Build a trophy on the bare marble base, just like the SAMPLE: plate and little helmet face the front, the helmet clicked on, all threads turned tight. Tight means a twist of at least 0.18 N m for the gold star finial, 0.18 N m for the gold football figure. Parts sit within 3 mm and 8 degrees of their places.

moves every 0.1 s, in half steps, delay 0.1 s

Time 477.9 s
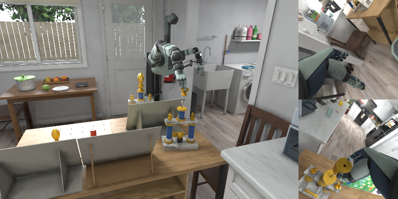C520 R552581526520598498498499400026t513511605i513563605m505538553r492536547e520529620 L637614775501600501484500599081t513510603i518411604m503410605r489410602e585570838

hold
hold
hold
R496524501500502500500
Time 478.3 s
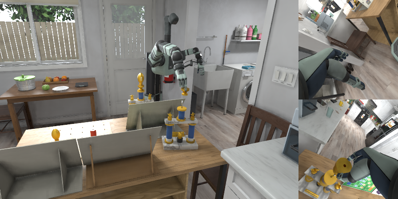C520 R553581526520598498498499400026t513511605i513563605m505538553r492536547e520529620 L638614775500600500484500599081t513510603i518411604m503410605r489410602e585570838

R494544500
R494536498
R496514499
hold
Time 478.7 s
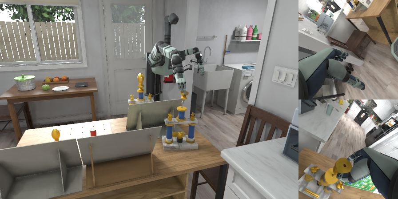C520 R552587526519598498497499400026t513511605i513563605m505538553r492536547e519531619 L638614775500600501484500599081t513510603i518411604m503410605r489410602e585570838

hold
hold
hold
R497498503
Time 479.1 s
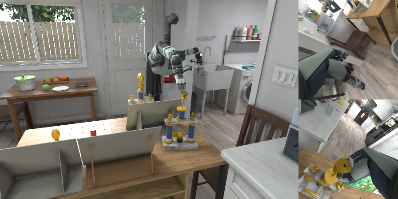C520 R552587526520598498497499400026t513511605i513563605m505538553r492536547e519531619 L638614775500600500484500599081t513510603i518411604m503410605r489410602e585570838

hold
hold
hold
R491502503501500498500
R486506504499500496500
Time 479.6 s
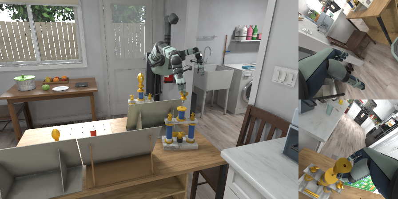C520 R552587526520598498497499400026t513511605i513563605m505538553r492536547e519531619 L638614775500600501484500599081t513510603i518411604m503410605r489410602e585570838

R486510504
R493510502
R497514501
R501516503
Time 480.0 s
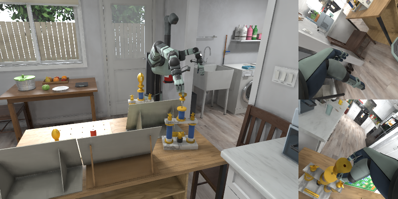C520 R550589526521598498497499400026t513511605i513563605m505538553r492536547e516530619 L637614775501600501484500599081t513510603i518411604m503410605r489410602e585570838

R499510502
hold
hold
hold
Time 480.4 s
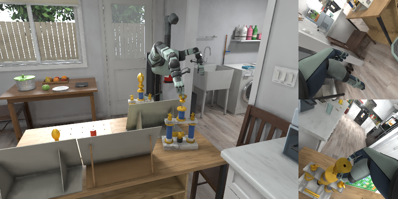C520 R550592526521598498497499400026t513511605i513563605m505538553r492536547e516531618 L638614775500600501484500599081t513510603i518411604m503410605r489410602e585570838

R499528502
R501556503
R499554502
R499532502t502512498i501489498
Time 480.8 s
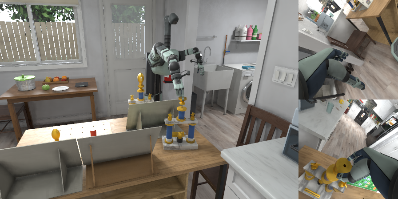C520 R550597526521598498497499400026t513511605i513563605m505538553r492536547e516534617 L638614775500600500484500599081t513510603i518411604m503410605r489410602e585570838

R499514502501500498500t500504500i500496500
Rt500499500i500501500
hold
Rt500499500
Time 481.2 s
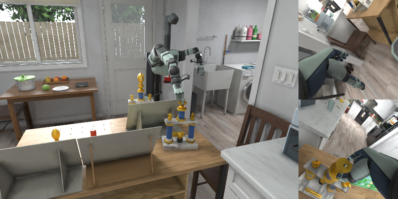C520 R550602526522598498497499400028t513510605i513565606m505538553r492536547e516535616 L638614775500600501484500599081t513510603i518411604m503410605r489410602e585570838

Rt500499500i500501500
Rt500497500i500502500
Rt500494500i500508500m500499503r500499502
Rt500492500i500511500m500499506r500499504
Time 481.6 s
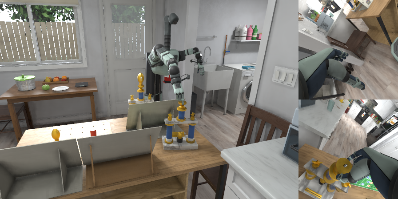C520 R550602526522598498497499400030t513508605i513566605m505538553r492536547e516536616 L638614775500600501484500599081t513510603i518411604m503410605r489410602e585570838

Rm500498506r500498505
Rt500497500m500500505r500499505
R497498501m500500504r500499504
R489482503r500500503
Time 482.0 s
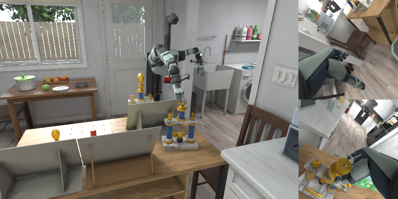C520 R550602526522598498497499400042t512501605i513577605m505536559r492534552e516536616 L638614775500600501484500599081t513510603i518411604m503410605r489410602e585570838

R477458501m500500502
R476458503
R486478504
hold
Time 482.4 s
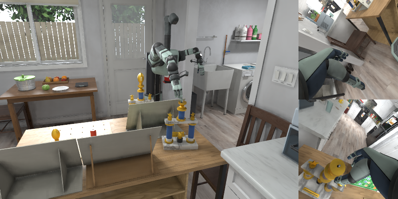C520 R547596526522598498497499400042t513501605i513577605m505536562r492534555e513532618 L638614775500600501484500599081t513510603i518411604m503410605r489410602e585570838

hold
hold
hold
hold
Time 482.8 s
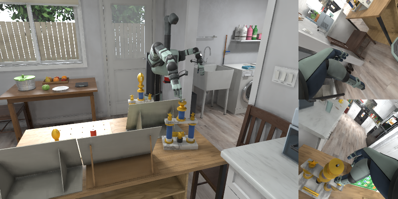C520 R547596526522598498497499400042t513501605i513577605m505536562r492534555e513532618 L638614775500600501484500599081t513510603i518411604m503410605r489410602e585570838

Rt500498500i501503500m499500506
Rt500495500i504507500m499504521
Rt500491499i505510499m499524538
Rt500490499i506509499m500544537
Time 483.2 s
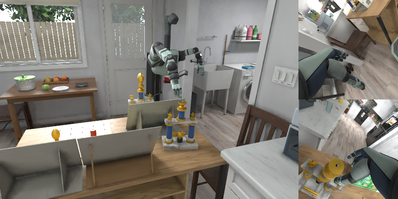C520 R547596526522598498497499400046t512499605i514580605m505536569r492534555e513532618 L638614775500600501484500599081t513510603i518411604m503410605r489410602e585570838

Rm500545523
Rm502533506
Rm501517500
hold
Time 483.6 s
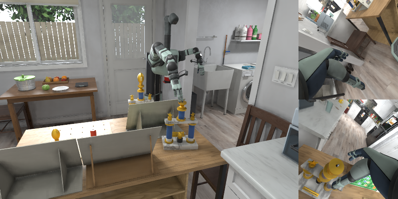C520 R547596526522598498497499400080t513490603i520589604m505582606r492534555e513532618 L638614775500600501484500599081t513510603i518411604m503410605r489410602e585570838

R496496501t500506501i500499500m500498500
R470486501499504502500t500509501i500496501m500492500
R440476504501510504500t500509501i500494501m500489500
R418498506502518507500t500507501i500493501m500495500
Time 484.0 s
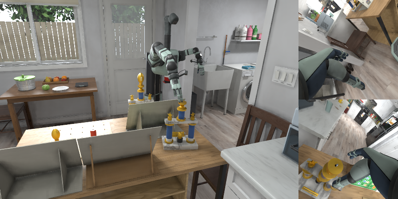C520 R545595526521598498496499400079t513494604i520587605m505585605r492534555e512531618 L638614775500600501484500599081t513510603i518411604m503410605r489410602e585570838

R414530506504524508500t500504500m500496500
R415554504503528509500t500502500i500496500
R419562504503528509500i500501500m500499500
R425568504503526509500t500505500i500498500m500497500
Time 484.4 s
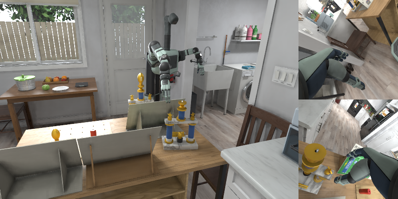C520 R527599527516599497480500402065t513501605i520580606m505578605r492534555e507531618 L637614775501600500484500599081t513510603i518411604m503410605r489410602e585570838

R429572505505526510500t500499500m501500500
R431574505503528511500t500499500
R437572505503526509500m500501500
R459546504502518507500t500499500
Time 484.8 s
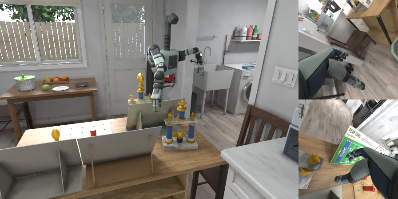C520 R512615527508600498461501408063t513502605i519578606m506577605r492534555e507538615 L638614775500600501484500599081t513510603i518411604m503410605r489410602e585570838

R484518503
R499500502
hold
hold
